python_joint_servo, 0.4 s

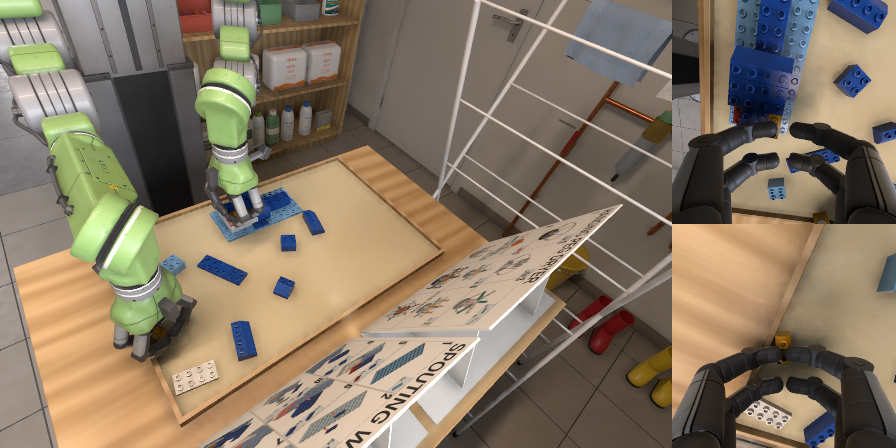R joints 0 7 61 28 140 119 23, 580 -202 864, 0 0 -100, -44 90 0, 2, tips 18 -9 130, 18 9 130, -18 10 130, -18 -9 130. L joints -28 -11 55 74 107 162 -34, 433 6 913, 1 0 -100, 98 18 0, 11, tips 18 13 131, 18 -15 133, -18 -12 130, -18 12 131. Torso joints 728. Base. Camera 920 -207 1448, -48 51 -71, 61 78 15
right.servo_j([0.008, 0.126, 1.070, 0.487, 2.442, 2.071, 0.404])
right.gripper.move(0.002)
right.move_thumb(0.018, -0.009, 0.130)
right.move_index(0.018, 0.009, 0.130)
right.move_middle(-0.018, 0.010, 0.130)
right.move_ring(-0.018, -0.009, 0.130)
left.servo_j([-0.497, -0.191, 0.965, 1.286, 1.873, 2.831, -0.588])
left.gripper.move(0.011)
left.move_thumb(0.018, 0.013, 0.131)
left.move_index(0.018, -0.015, 0.133)
left.move_middle(-0.018, -0.012, 0.130)
left.move_ring(-0.018, 0.012, 0.131)
torso.move(0.728)
base.move(0.000, 0.000, 0.000)

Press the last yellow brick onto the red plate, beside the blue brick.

right.servo_j([0.009, 0.127, 1.069, 0.486, 2.443, 2.070, 0.403])
right.gripper.move(0.000)
right.move_thumb(0.018, -0.007, 0.129)
right.move_index(0.018, 0.004, 0.128)
right.move_middle(-0.018, 0.005, 0.128)
right.move_ring(-0.018, -0.004, 0.129)
left.servo_j([-0.370, -0.205, 0.973, 1.305, 1.816, 2.889, -0.028])
left.gripper.move(0.010)
left.move_index(0.018, -0.012, 0.130)
left.move_ring(-0.018, 0.012, 0.130)
